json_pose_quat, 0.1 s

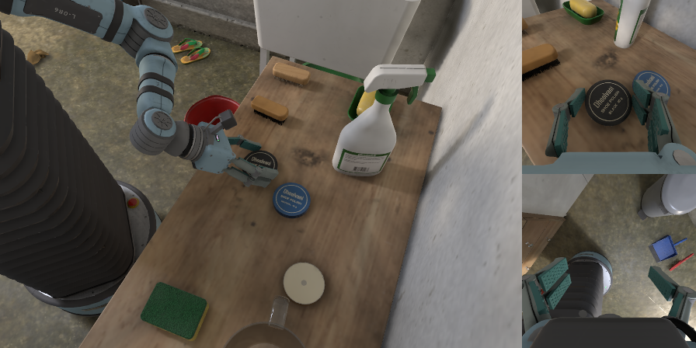R 455 -212 819, 0 0 -100, 0 -100 0, 120. L 298 582 854, 11 77 -63, 99 -4 11, 76. Camera 673 454 1448, -50 17 -85, 34 94 -1
{"right": {"position": [0.455, -0.212, 0.819], "rotation": [0.000, 1.000, 0.000, 0.000], "gripper": 0.120}, "left": {"position": [0.298, 0.582, 0.854], "rotation": [0.258, -0.635, -0.642, -0.344], "gripper": 0.076}}

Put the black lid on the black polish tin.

{"left": {"position": [0.298, 0.583, 0.851], "rotation": [0.243, -0.640, -0.650, -0.331], "gripper": 0.066}}
